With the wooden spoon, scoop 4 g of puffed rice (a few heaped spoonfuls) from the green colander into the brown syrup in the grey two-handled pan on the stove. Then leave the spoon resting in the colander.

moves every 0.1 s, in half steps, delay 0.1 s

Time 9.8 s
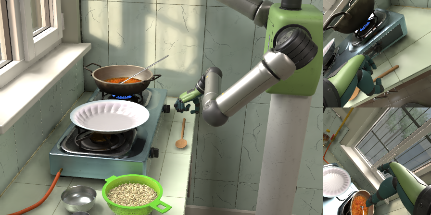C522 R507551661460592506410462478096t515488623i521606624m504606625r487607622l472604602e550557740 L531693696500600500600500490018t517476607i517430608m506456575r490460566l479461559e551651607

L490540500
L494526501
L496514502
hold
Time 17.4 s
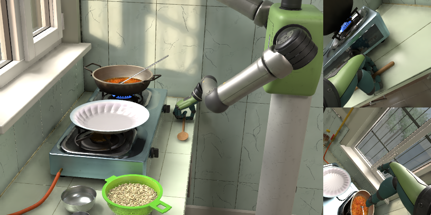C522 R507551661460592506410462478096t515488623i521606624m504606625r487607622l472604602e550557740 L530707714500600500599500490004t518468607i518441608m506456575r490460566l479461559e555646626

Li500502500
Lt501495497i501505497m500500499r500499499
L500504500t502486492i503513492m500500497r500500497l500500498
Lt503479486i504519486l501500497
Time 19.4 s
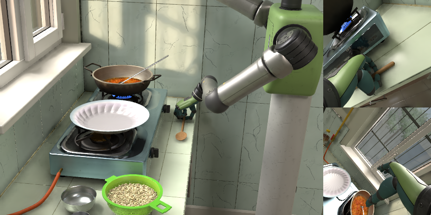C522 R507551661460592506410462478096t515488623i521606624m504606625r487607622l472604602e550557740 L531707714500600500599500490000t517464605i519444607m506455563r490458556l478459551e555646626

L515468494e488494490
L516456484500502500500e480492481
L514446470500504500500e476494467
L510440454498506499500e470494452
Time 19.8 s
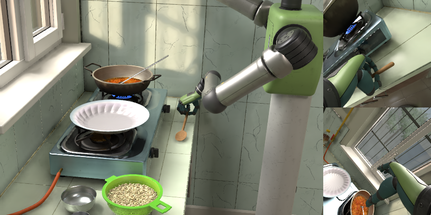C522 R507551661460592506410462478096t515488623i521606624m504606625r487607622l472604602e550557740 L534699711500600500599500489000t516464605i519444607m506455563r490458556l478459551e553645624

L507436441498508499500e465492442
L503434430497508500500e464488434
L501432423497510500500e465484429
L500430422497510500500e466482428
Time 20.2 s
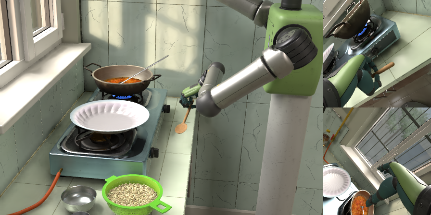C522 R507551661460592506410462478096t515488623i521606624m504606625r487607622l472604602e550557740 L535685697500600499599500483000t516464605i519444607m506455563r490458556l478459551e545644611

L500432422497510500500e469478430
L498430421497510500500e473476429
L499432419498510499500e476474428
L498438418500510497500
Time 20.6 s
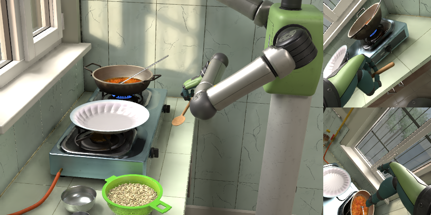C522 R507551661460592506410462478096t515488623i521606624m504606625r487607622l472604602e550557740 L535670680499600499597500476000t516464605i519444607m506455563r490458556l478459551e539639595

L495448415501510498500
L490458411507510498500t505480488i504520485r500499500
L487466409511510496500e513474378
L486474408512510495500e524468367
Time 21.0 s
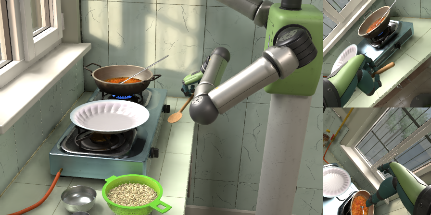C522 R507551661460592506410462478096t515488623i521606624m504606625r487607622l472604602e550557740 L534660664500600502595500469000t517464605i519444607m506455563r490458556l478459551e537635575

L484476406512512495500
L485478405512512495500
L484478404512510495500
L482478402514510493500
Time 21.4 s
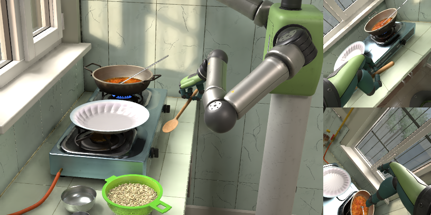C522 R507551661460592506410462478096t515488623i521606624m504606625r487607622l472604602e550557740 L531654641505599512592500460000t518464605i519444607m506455563r490457556l478459551e546627545

L482480402514510493500
L482480402514510493500
L479480403514512493500
L476478400514512493500
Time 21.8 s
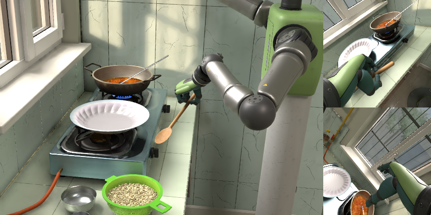C522 R507551661460592506410462478096t515488623i521606624m504606625r487607622l472604602e550557740 L527649620512597521588499453000t518464605i519444607m506455563r490457556l478459551e566611518

L478480398514510493500
L476480397512510492500
L475480399512510492500
L477482408512508492500
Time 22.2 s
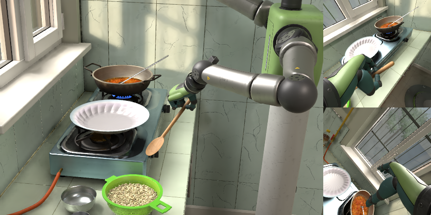C522 R507551661460592506410462478096t515488623i521606624m504606625r487607622l472604602e550557740 L522645598520594529584499446000t518464605i519444607m506455563r490457556l478459551e586593506

L481486422511508493500
L486490444507508495500
L493494468
L496496486501502498500
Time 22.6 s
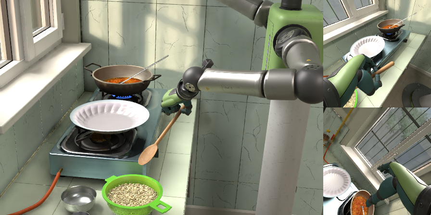C522 R507551661460592506410462478096t515488623i521606624m504606625r487607622l472604602e550557740 L519642583525590534581500441000t518464605i519444607m506455563r490457556l478459551e594585504

hold
hold
L502500501
hold
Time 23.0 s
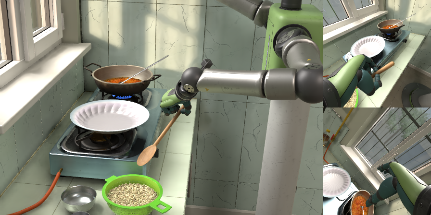C522 R507551661460592506410462478096t515488623i521606624m504606625r487607622l472604602e550557740 L518641582526590535581499441000t518464605i519444607m506455563r490457556l478459551e594585504

hold
L500504497503500500500
L498510493504498498500
L495518488508496496500
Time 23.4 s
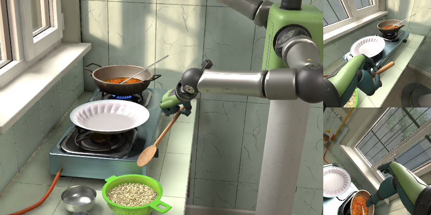C522 R507551661460592506410462478096t515488623i521606624m504606625r487607622l472604602e550557740 L518642582526590536581500441000t518464605i519444607m506455563r490457556l478459551e594585504

L491526482512496495500
L488534477515494491500
L488540474516494490500
L489540475515496491500
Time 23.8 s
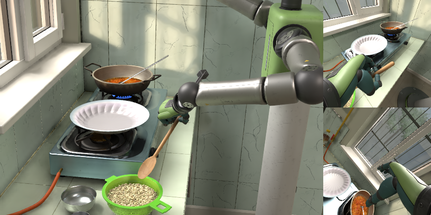C522 R507551661460592506410462478096t515488623i521606624m504606625r487607622l472604602e550557740 L516648578529584545583501444000t518464605i519444607m506455563r490457556l478459551e594586504

L489542475511496493500
L487540479
L488540483500498500500
L490540484497498503500
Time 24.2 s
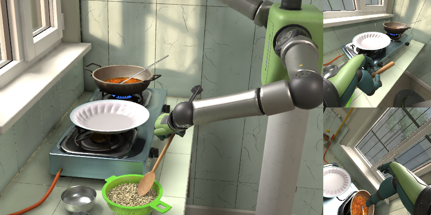C522 R507551661460592506410462478096t515488623i521606624m504606625r487607622l472604602e550557740 L514657573531580552584502446000t518464605i519444607m506455563r490457556l478459551e591589505

L489538485495500503500t504480489
L489536485492500506500
L490534487488500508500
L492534488487500510500
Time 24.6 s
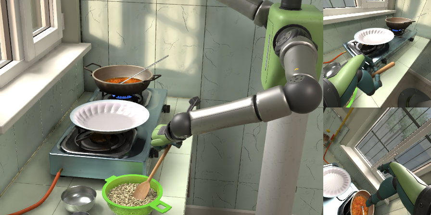C522 R506551661460592506410462478096t515488623i521606624m504606625r487607622l472604602e550557740 L511665570528583548584502446000t518464606i519444607m506455563r490457556l478459551e589593505

L492534488485500511500
L493532489483500512500
L495532491481500513500
L495530493480500515500
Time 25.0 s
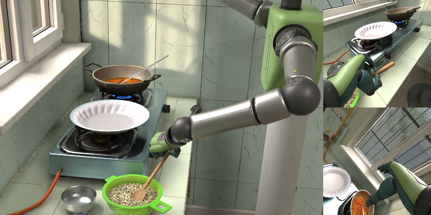C522 R507551661460592506410462478096t515488623i521606624m504606625r487607622l472604602e550557740 L509673567521590538584503446000t518465606i519444607m506455563r490457556l478459551e588594506

L498528499479500516500
L505526507475500518500
L508522512473500520500
L509516515473500520500
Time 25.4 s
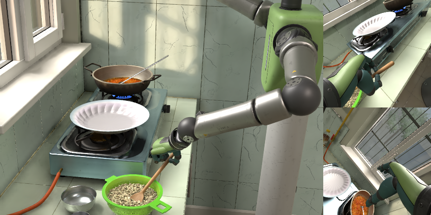C522 R507551661460592506410462478096t515488623i521606624m504606625r487607622l472604602e550557740 L509680567509597521584504445000t518465606i519444607m506455563r490457556l478459551e588594506

L509516515476500516500
L507516516476500516500
L507516514475500518500
L504512514476500519500
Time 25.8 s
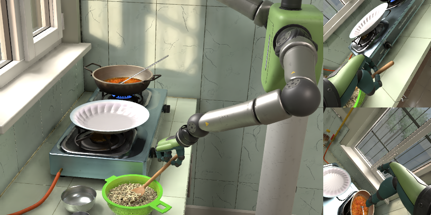C522 R507551661460592506410462478096t515488623i521606624m504606625r487607622l472604602e550557740 L510683569498600505583504445000t518465606i519444607m506455563r490457556l478459551e588595506

L503510513478502518500
L501506511479500516500e489512504
L499502507480500515500
L498498506485500511500
